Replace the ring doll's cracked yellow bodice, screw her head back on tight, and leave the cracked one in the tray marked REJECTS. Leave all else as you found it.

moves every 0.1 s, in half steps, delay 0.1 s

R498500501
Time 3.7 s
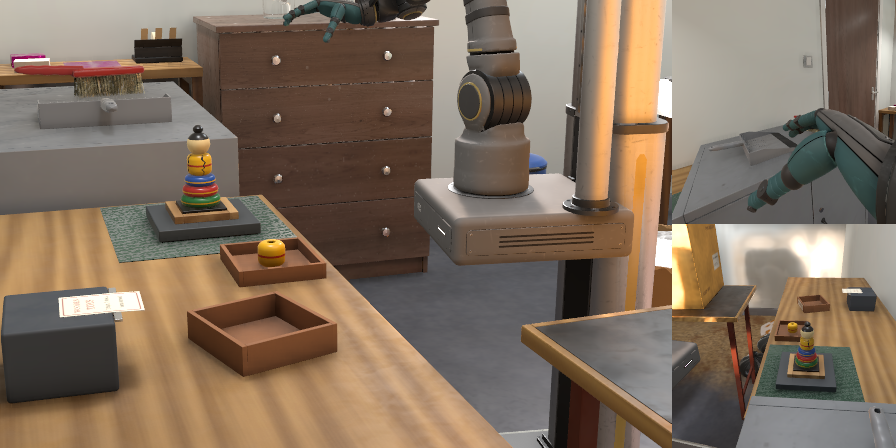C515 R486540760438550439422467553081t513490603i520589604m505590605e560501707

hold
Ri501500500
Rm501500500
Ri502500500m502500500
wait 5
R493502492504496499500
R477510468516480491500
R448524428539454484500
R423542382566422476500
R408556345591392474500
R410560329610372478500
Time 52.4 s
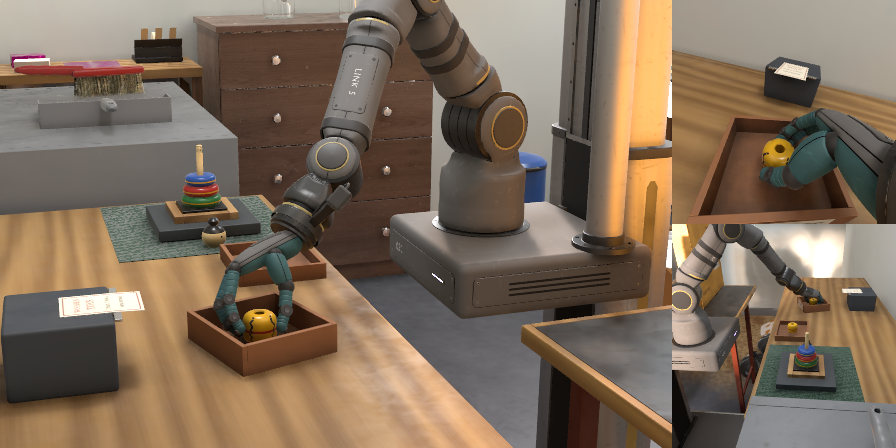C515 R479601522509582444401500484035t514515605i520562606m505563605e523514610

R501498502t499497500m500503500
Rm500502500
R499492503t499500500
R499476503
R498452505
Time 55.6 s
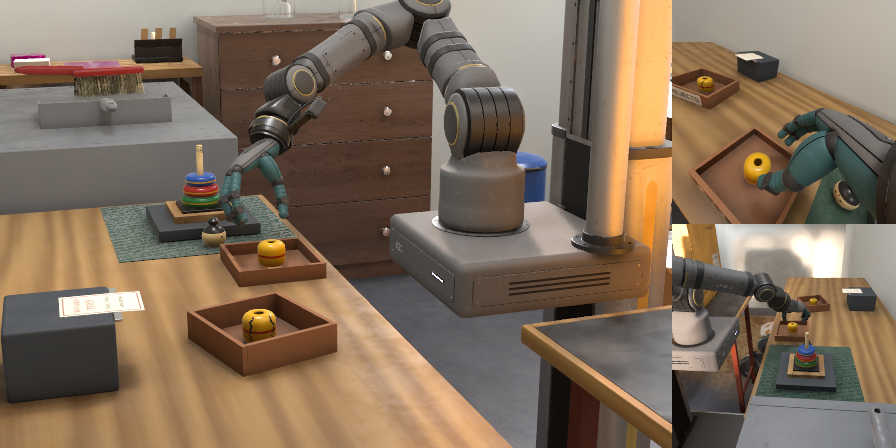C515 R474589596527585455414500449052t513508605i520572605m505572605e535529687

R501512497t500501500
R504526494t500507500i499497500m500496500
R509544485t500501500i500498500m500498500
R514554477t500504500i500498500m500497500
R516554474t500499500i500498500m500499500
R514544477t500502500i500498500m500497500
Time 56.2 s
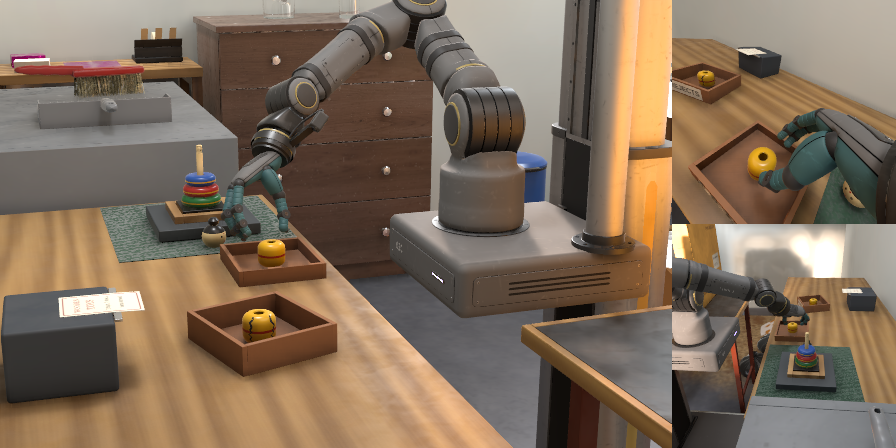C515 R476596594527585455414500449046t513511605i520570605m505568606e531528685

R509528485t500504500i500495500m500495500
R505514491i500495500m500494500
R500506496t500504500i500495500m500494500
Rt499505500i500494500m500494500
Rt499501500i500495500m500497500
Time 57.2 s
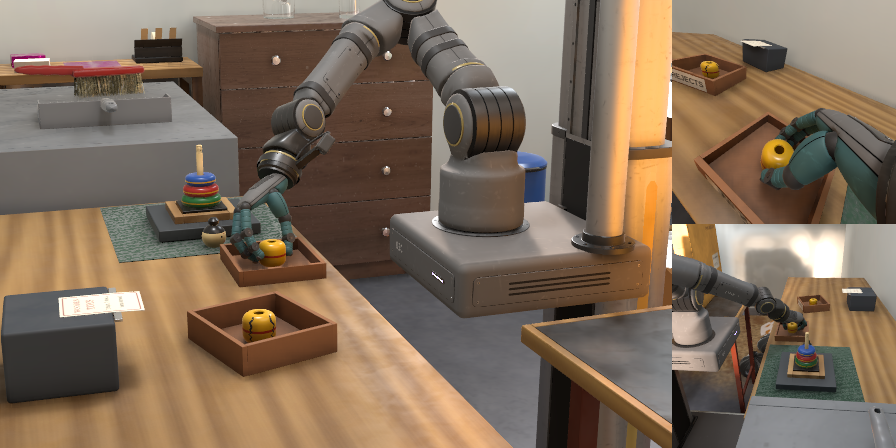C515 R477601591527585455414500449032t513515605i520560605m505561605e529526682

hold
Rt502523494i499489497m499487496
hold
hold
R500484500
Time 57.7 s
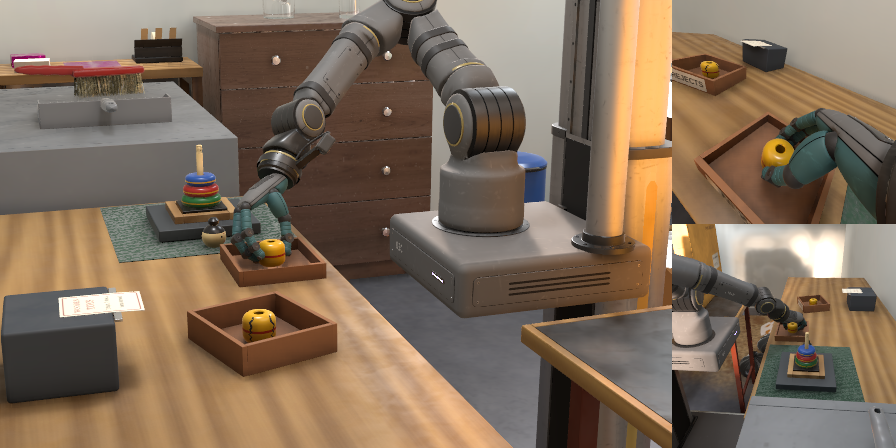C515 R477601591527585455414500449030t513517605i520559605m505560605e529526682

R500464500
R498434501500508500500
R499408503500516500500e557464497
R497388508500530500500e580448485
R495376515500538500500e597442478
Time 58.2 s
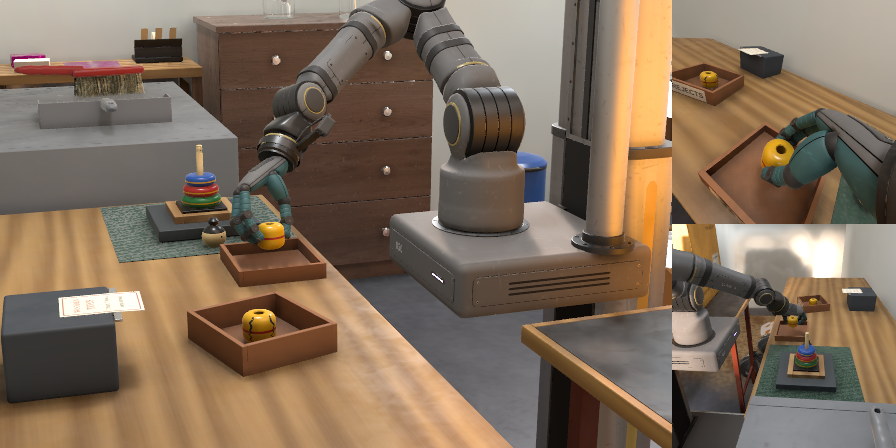C515 R477590591525585454411500453030t513517605i520559605m505560605e537522682

R487376531500546500500
R476384548500548500500
R464402571499550498500
R452422588497550499500
R442446603498550501500
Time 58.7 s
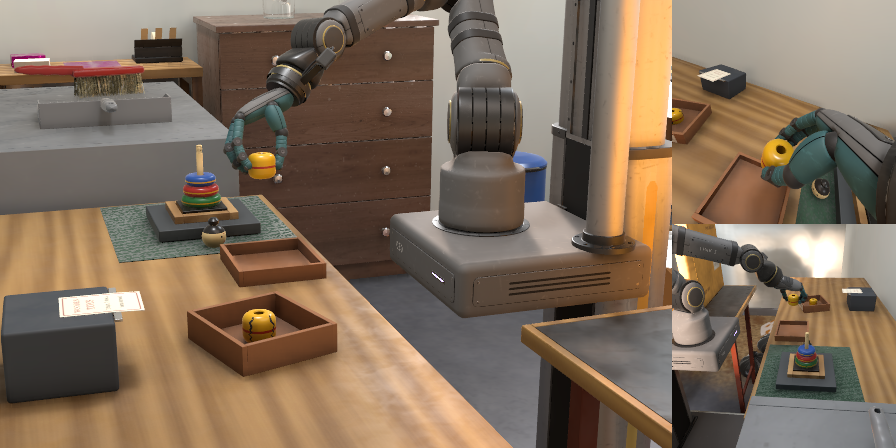C515 R472568600509585448401500483030t513517605i520559605m505560605e556513677

R437468612500548500500
R437484616500548500500
R436494619500548500500
R434498619500550500500
R434502619502546499500
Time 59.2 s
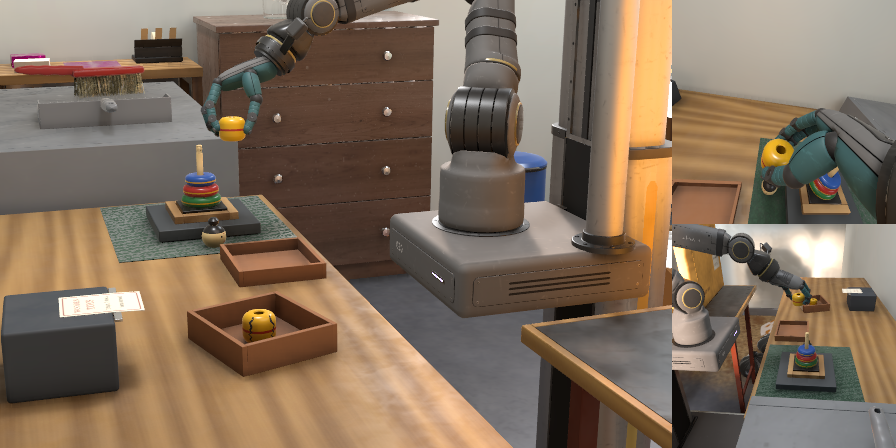C515 R460562622491585447401500517030t513517605i520559605m505560605e562510673

R435508612503534501500
R440516604
R454526579
R469532551t500523493m500488496
R484528526500502500500
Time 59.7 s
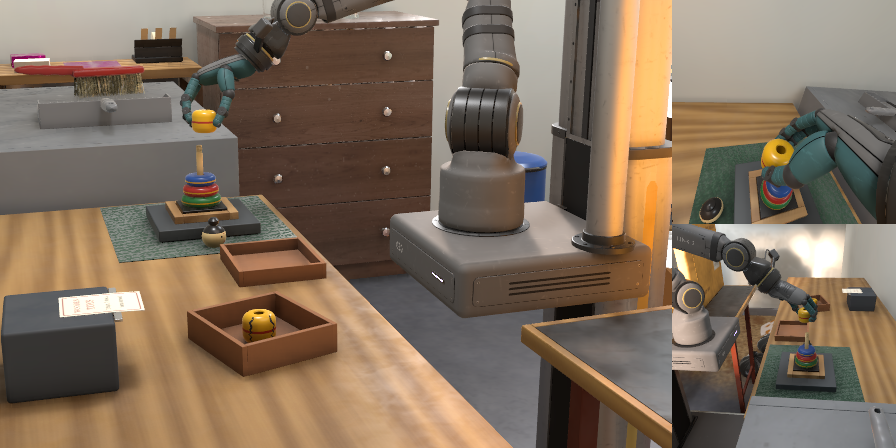C515 R448565642482585450406500534030t513517605i520559605m505560605e557510673

hold
hold
hold
hold
hold
R498504501
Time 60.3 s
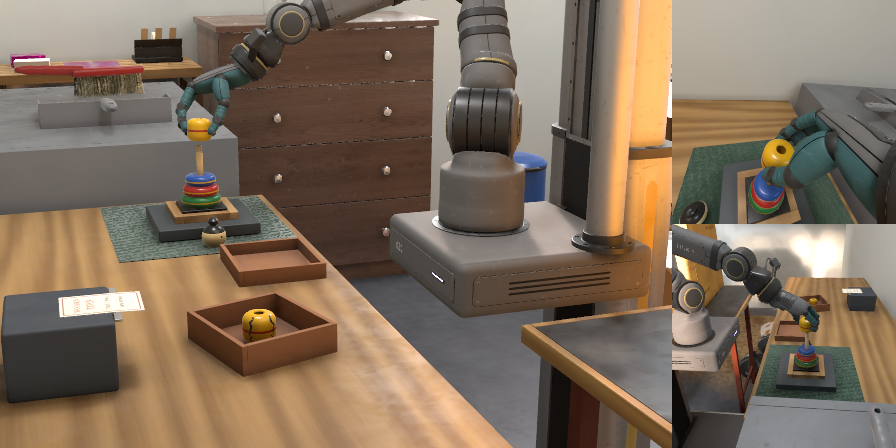C515 R447567644482585450406500535030t513517604i521559605m505560606e556510674

R496506501
R496510500
R497510499
R499512498
R500512500
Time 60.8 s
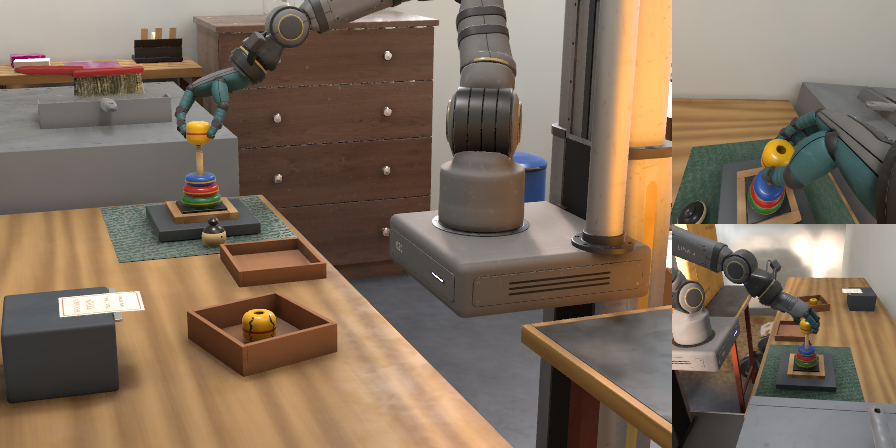C515 R447569644482585450406500535030t513517604i521559605m505560606e555510674

R498512501
R498512501
R497514499
R500514500
R500514500
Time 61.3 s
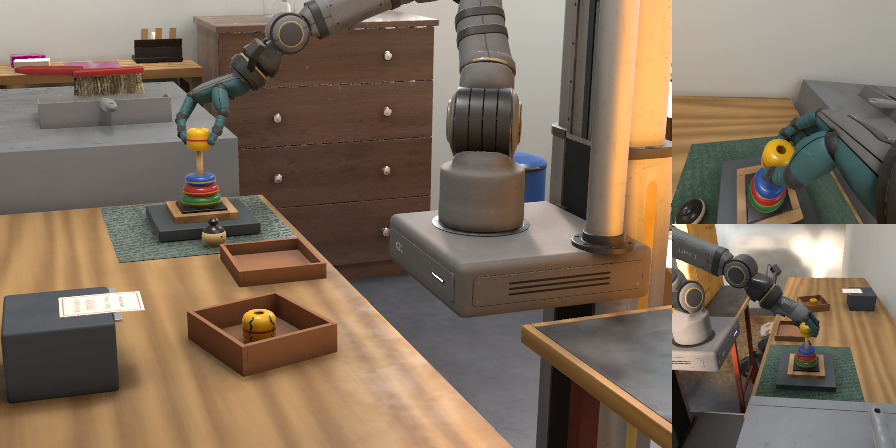C515 R447572644482585450406500534030t513517604i521559605m505560606e554510673

R500514500
R500514500
R498516501
R498516501
R497514499t502523494i498490497
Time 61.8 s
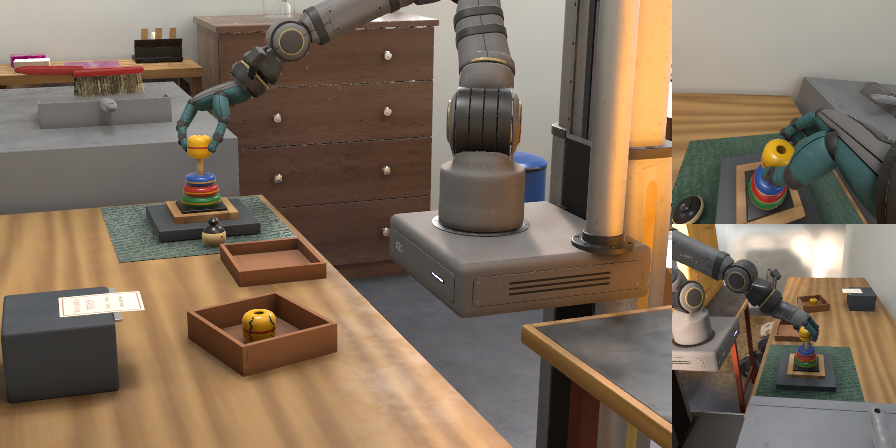C515 R447575644482585450406500535030t513517604i521559605m505560606e553510673

R499514498
R500514500
R500514500
R498514501
R498514501
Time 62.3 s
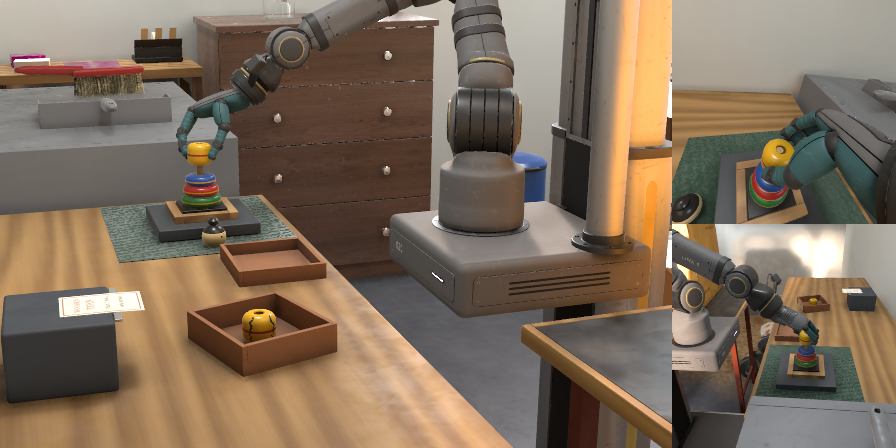C515 R447578644482585450406500535030t513517604i520559605m505560605e552510673

R500516500
R500514500
R500512500t501517496i499492498m500491497
R500510500t500506499i500497499m500497499
Rt500499500i500501500m500501500
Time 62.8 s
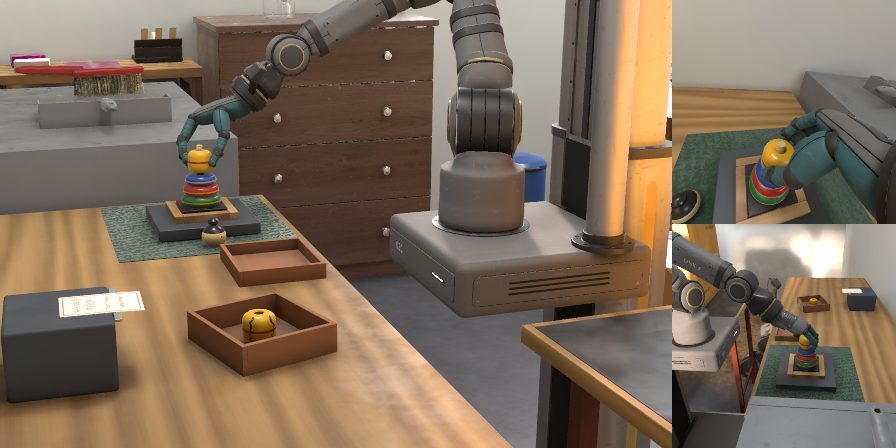C515 R447580644482585450406500535031t513516604i520559605m505560605e551510673

Rt500499500i500501500m500501500
Rt500498500i500502500m500502500
Rt500498500i500502500m500502500
Rt500495500i500506500m500506500
R497500499t500495500i500507500m500506500
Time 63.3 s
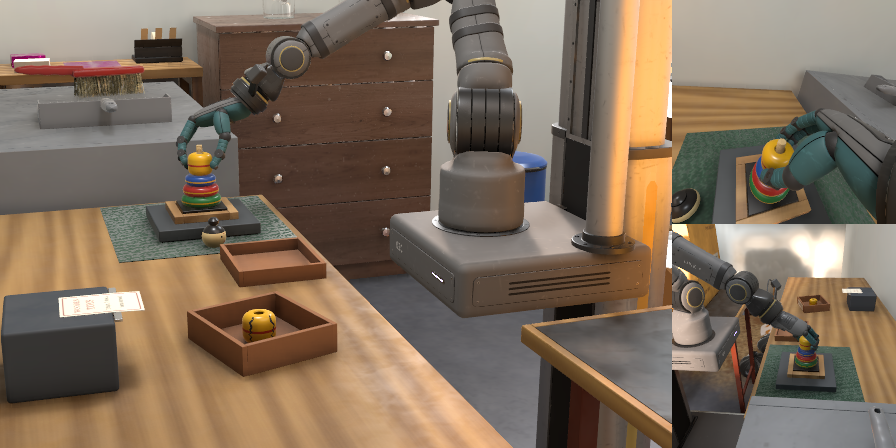C515 R447581644482585450406500535038t513513605i520563605m505564606e551510673

hold
Rt499499500
hold
R500492500
R500476500
R499454498504494500500t500497500i500503500m500503500
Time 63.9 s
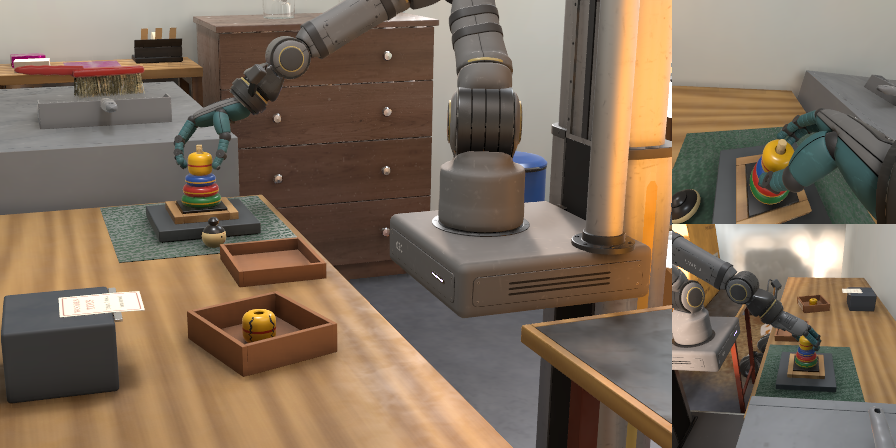C515 R447580644482585450406500535046t513510605i520568605m505569606e551510673

R499434492511486500500
R504428477520476501500
R509434458526468500500e507506508
R515450436530462499500
R518468422530460501500
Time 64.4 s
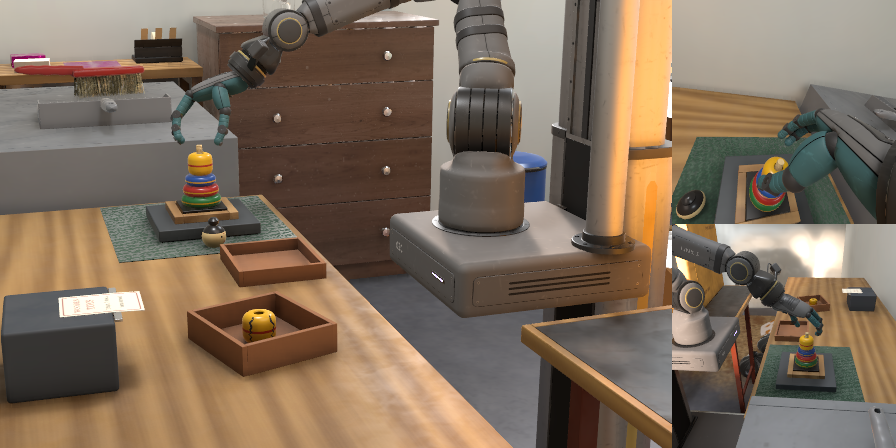C515 R448569641487590458403497522052t512507605i520571605m505572606e554511674

R521484414530460501500
R522498411530460501500
R522516416530460501500
R519534423530460501500
R516556438532460500500
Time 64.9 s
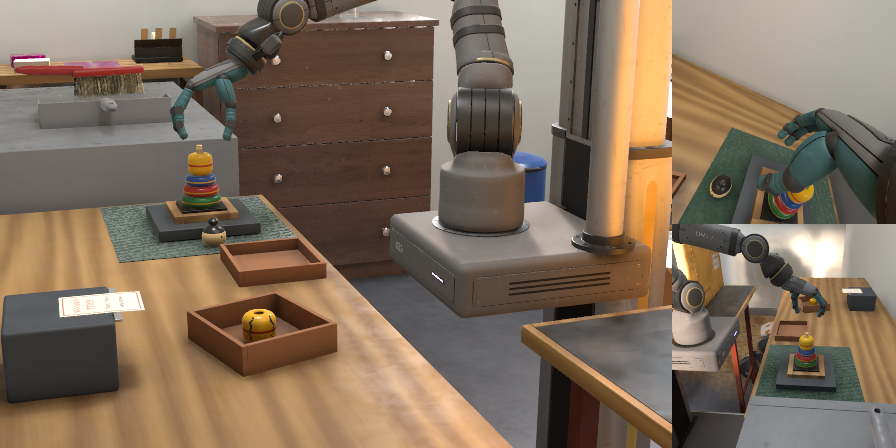C515 R452567624496597476400494494052t512507605i520571605m505572606e550508670

R511570452532460498500
R506580467530462499500
R503586481528464500500
R503582490522472500500
R501572497513482501500
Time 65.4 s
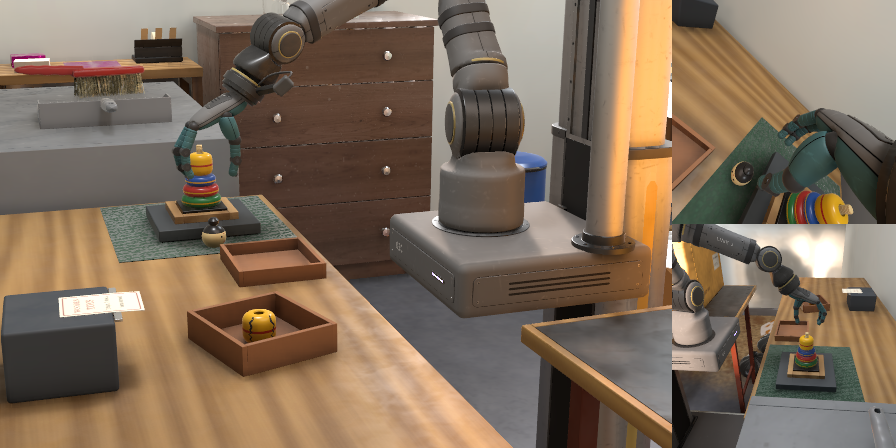C515 R454582617500600496406499467052t512507605i520571605m505572606e541507665

R500552500
R500532500
hold
hold
hold
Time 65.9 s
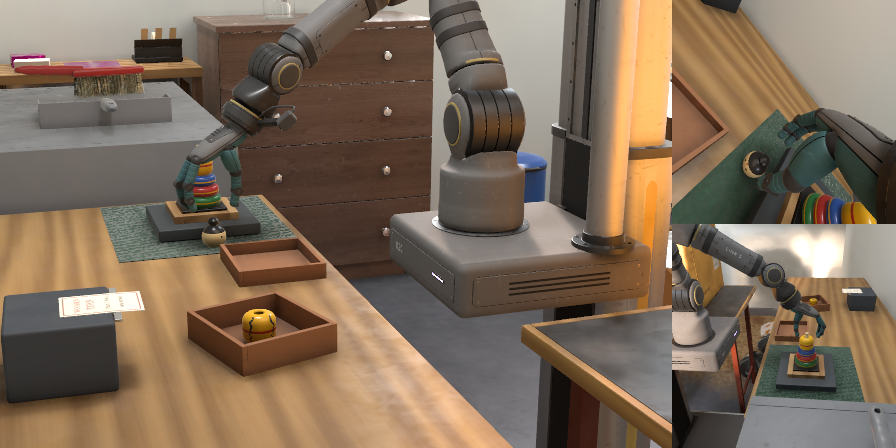C515 R455590617500600500408500462052t512507605i520571605m505572606e539507663

hold
R500512500t500503500i500497500m500497500
R499524498i499498500m500498499
R499544498t501509499i499495500m500495499
R499556498t500501500i500499500m500499500
R499556498t500507500i500496500m500496500
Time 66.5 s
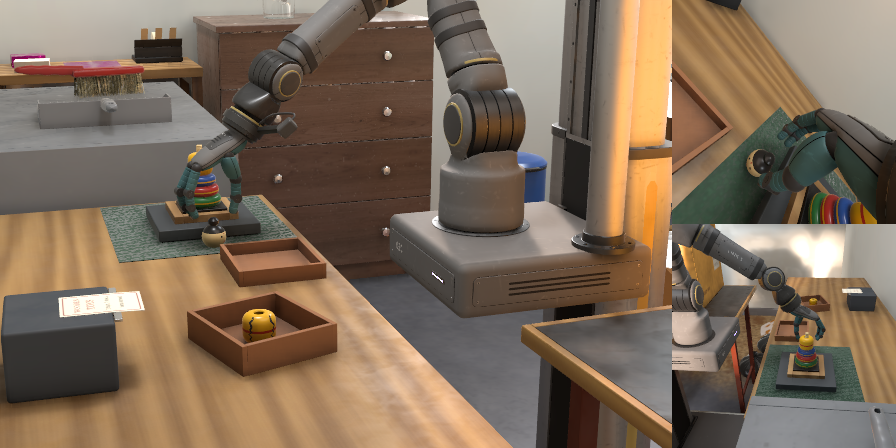C515 R455595617500600500408500462044t513512604i520568605m505568605e536507660

R499544498t500499500i501500500m500499500
R500528500
Ri500501500
hold
Rt500503500i500497500m500498500
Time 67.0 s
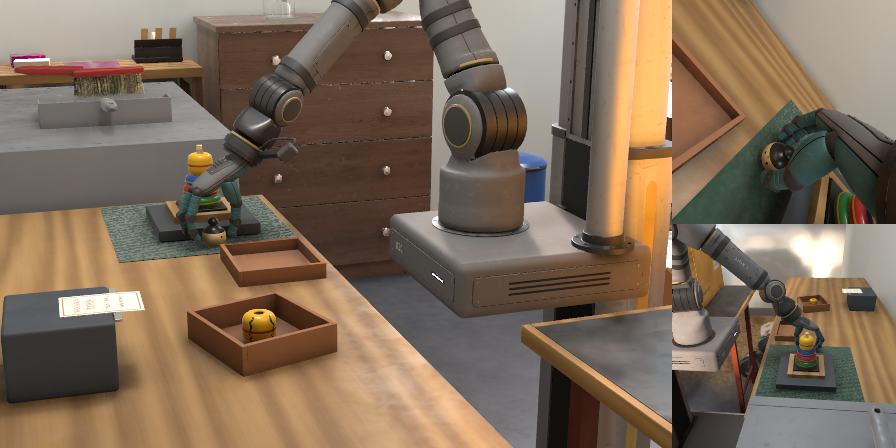C515 R455602616500600500408500462042t513512604i520567605m505567605e533506656

Rt500505500i500495500m500496500
R499500498m500496500
Rt500504500i500495500m500496500
Rt500504500i500495500m500496500
Rm500496500
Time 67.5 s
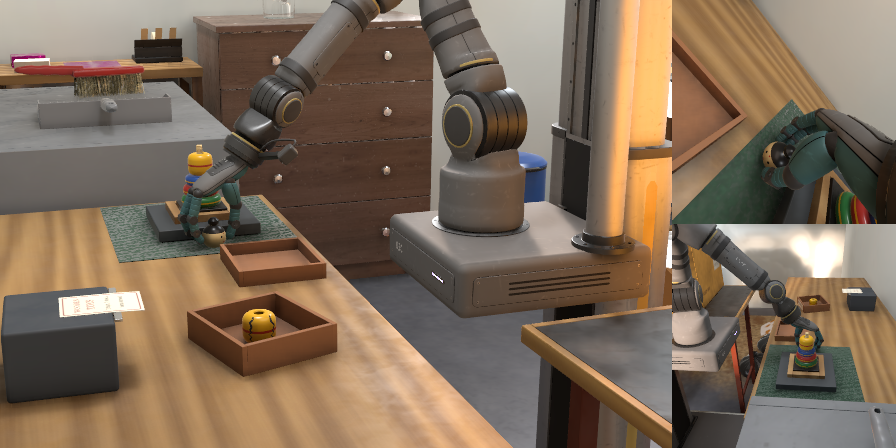C515 R455602616500600500408500462033t513517604i520561605m505562605e533506656

Rt500499500i500495500m500501500
Rt500503500i499499500m500499500
Rt500511498i499496499m500495499
Rt501518496i499494498m500492498
Rt501513497i499495499m500494498
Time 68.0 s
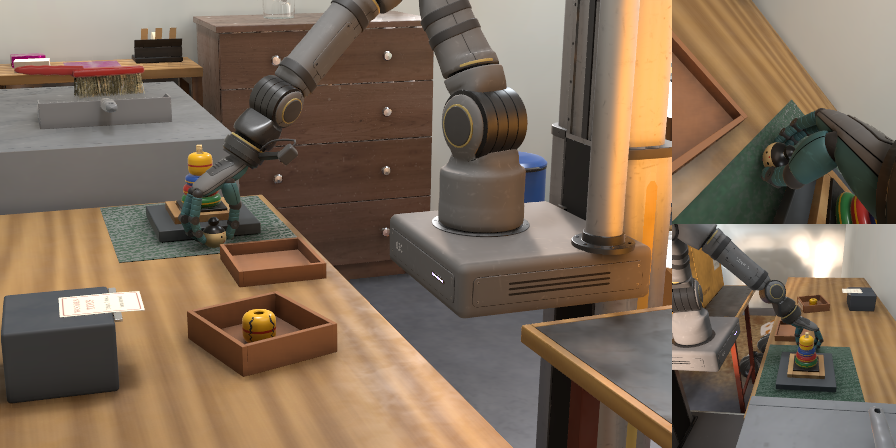C515 R455602616500600500408500462030t513518604i520559605m505561605e533506656

Rt501514497i499493499m500493498
hold
Rt501514497m500492498
hold
Rt501515496i499492498
Rt501516496
R501492502
R501476502m500492497
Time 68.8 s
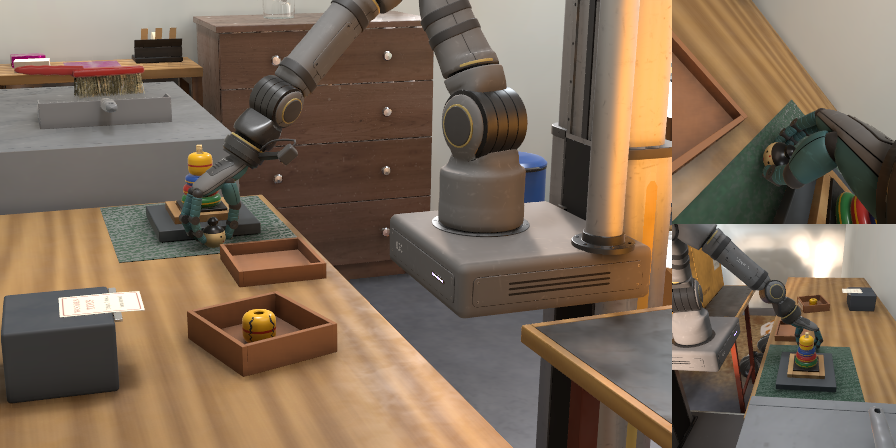C515 R455602616500600500408500462028t513519604i520559605m505560605e533506656

R500454500500496500500t501517496
R498430501500486500500i499492498m499491497e525522574
R498412501500474500500e523542601
R495398504500462500500t501519495i499491497
R496394510500456500500
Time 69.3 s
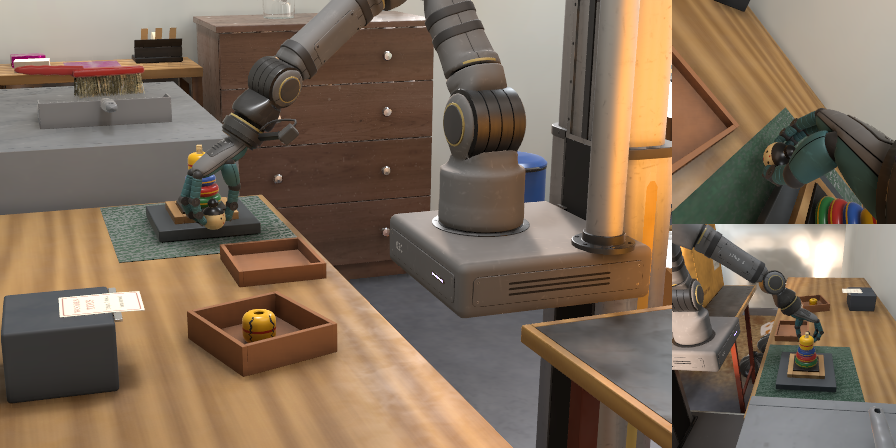C515 R455591616500600500411500454028t513519604i520558605m505560605e537511669

R493392516500452500500
R492398529499450498500
R487406544499450498500
R482426561499450498500
R477448576499450498500
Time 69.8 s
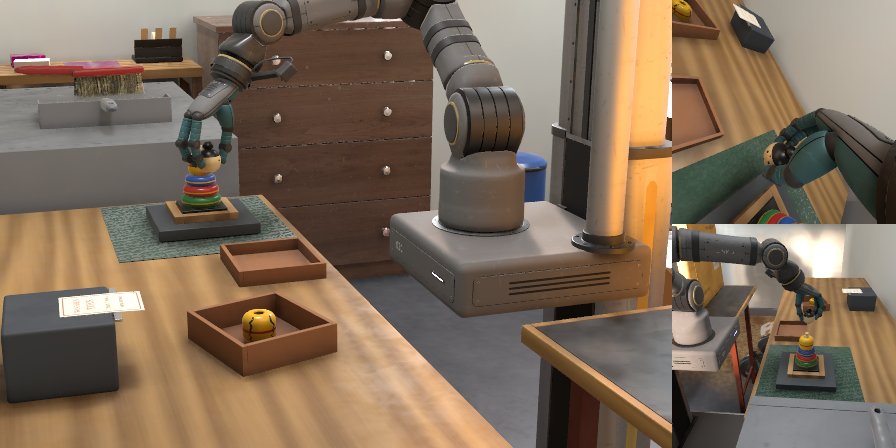C515 R453571621500600501430500428028t513519604i520558605m505560605e535525684

R473472588500450500500
R472490595500450500500
R473502588500454500500
R476506574500462500500
R482506552500456500500
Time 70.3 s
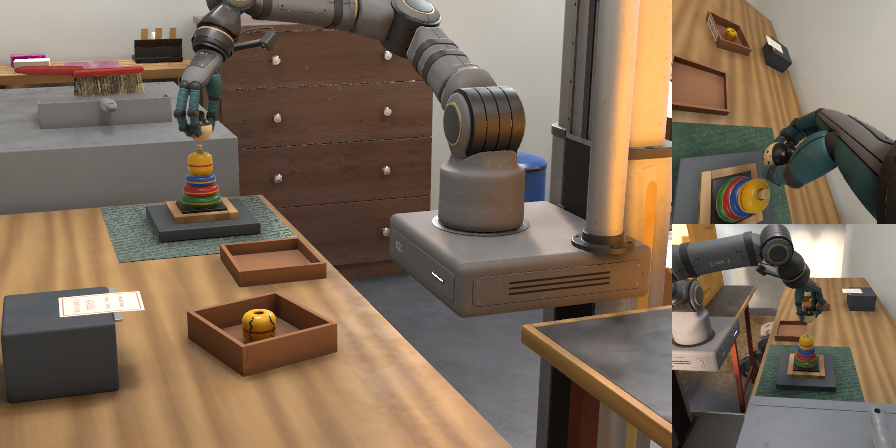C515 R448566638500600500458500409028t513519604i520558605m505560605e528536688

R490506530502438499500e439538482
R494506513502414499500e420538463
R497506503502396499500e403536442
R499506498500396500500
R501506497499410498500
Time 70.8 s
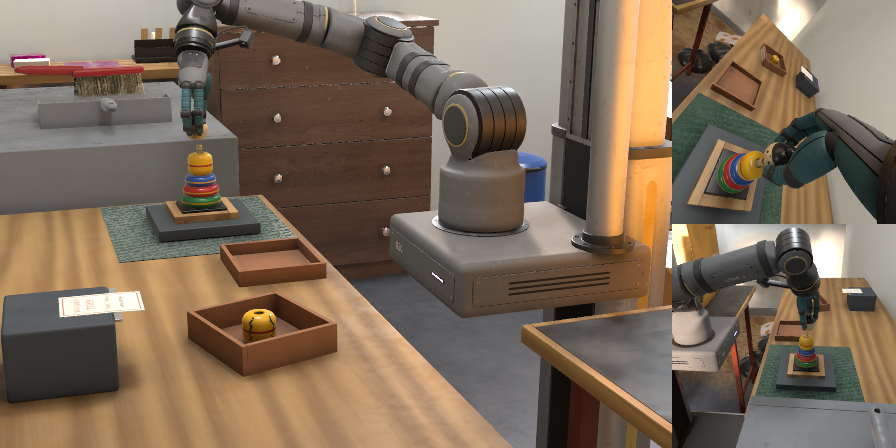C515 R446567644499600500507500400028t513519604i520558605m505560605e513543681

R501504497501436497500
R499502498502462499500
R499500498
hold
hold
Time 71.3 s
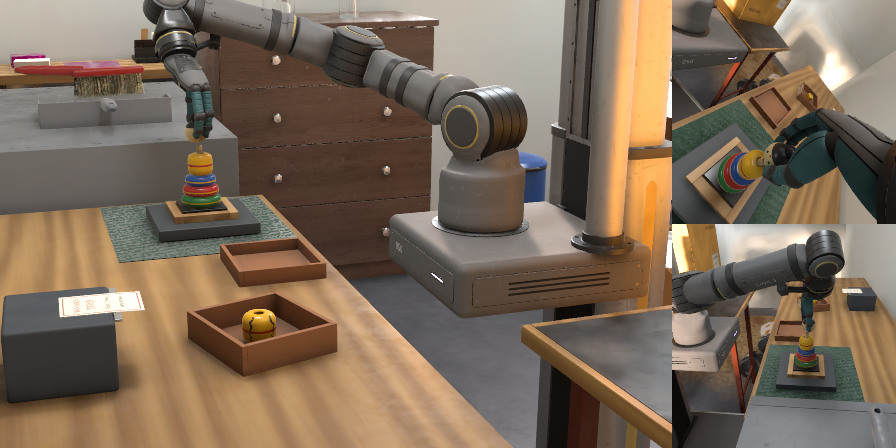C515 R446568644500600500542500409028t513519604i520558605m505560605e507544674

hold
R500500500
R503500503
R505500507
R504502505
R503506503
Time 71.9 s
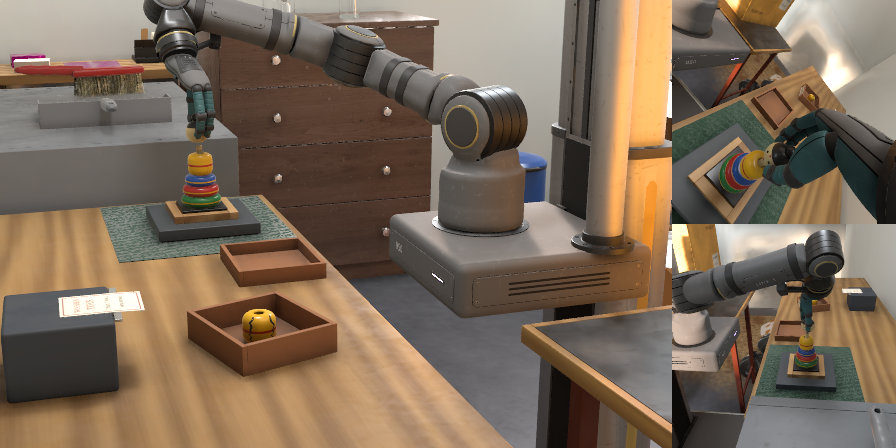C515 R447568644500600500542500409028t513519604i520558605m505560605e507544675

R503508501
R501510502
R500510500
R500512500
R499512498
